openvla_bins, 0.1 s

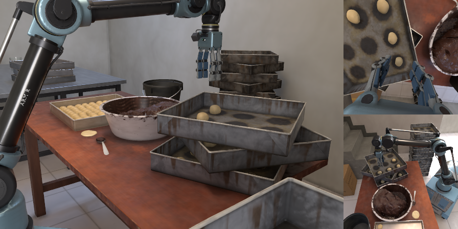R 140 -153 1196, -1 96 28, -54 -24 81, 62. Camera 478, 0 -96 -27

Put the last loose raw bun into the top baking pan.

done
